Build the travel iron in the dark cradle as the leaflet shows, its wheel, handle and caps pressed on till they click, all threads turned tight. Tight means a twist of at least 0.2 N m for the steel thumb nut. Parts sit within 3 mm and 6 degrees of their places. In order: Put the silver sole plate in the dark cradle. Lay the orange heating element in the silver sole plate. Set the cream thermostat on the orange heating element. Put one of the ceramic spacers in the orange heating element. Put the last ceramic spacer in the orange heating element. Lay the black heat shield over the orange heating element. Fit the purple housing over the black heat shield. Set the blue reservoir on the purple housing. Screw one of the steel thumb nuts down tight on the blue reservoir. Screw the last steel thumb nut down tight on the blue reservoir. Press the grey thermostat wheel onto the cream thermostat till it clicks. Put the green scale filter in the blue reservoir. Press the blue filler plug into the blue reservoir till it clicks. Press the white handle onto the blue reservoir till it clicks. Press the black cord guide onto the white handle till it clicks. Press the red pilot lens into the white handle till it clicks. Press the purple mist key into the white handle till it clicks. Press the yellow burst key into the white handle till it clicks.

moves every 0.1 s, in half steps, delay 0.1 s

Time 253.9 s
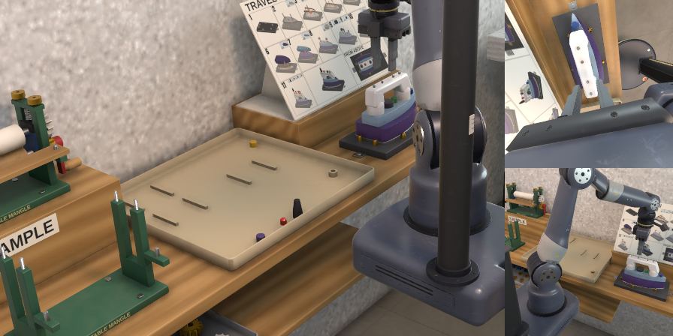C525 R562664712500600500579500439030e575573636

R445526413499468501500
R445528410499466501500
R444528412500466500500
R445528410500466500500
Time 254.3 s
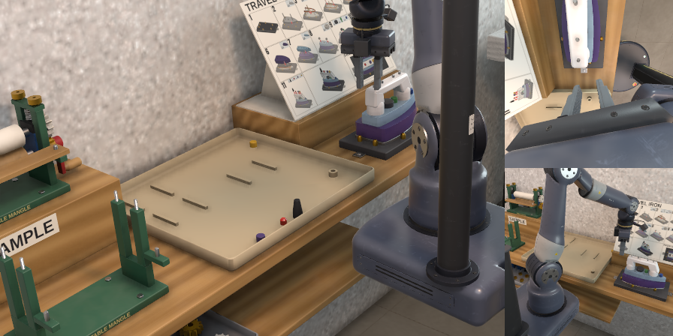C525 R551669693500600500592500460030e573570624

R445528413499468501500
R446526414499468501500
R445526413499468501500
R446526414499468501500
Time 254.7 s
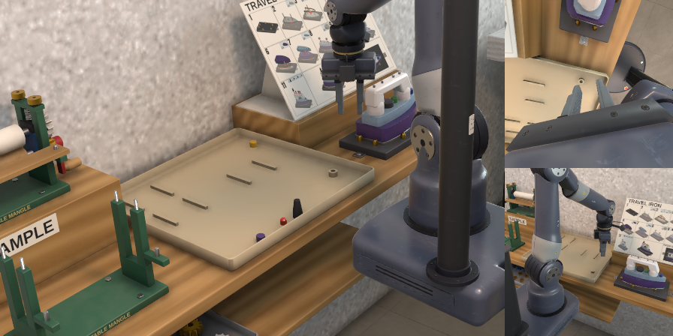C525 R539675674500600500599500484030e573568615

R445528413499468501500
R446528414500468500500
R445528413500466500500
R444526415499466501500
